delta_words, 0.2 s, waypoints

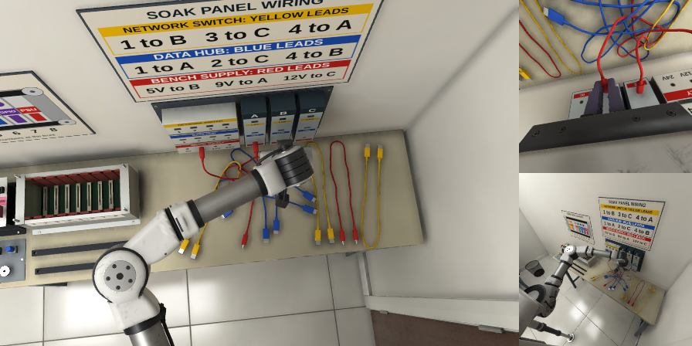R 56 1053 312, -4 93 37, -99 0 -10, 11. Base. Camera 1189, 0 97 25, 100 0 0

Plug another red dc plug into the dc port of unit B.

R left 1 away 3 tipaway 0 close 11 B500500500
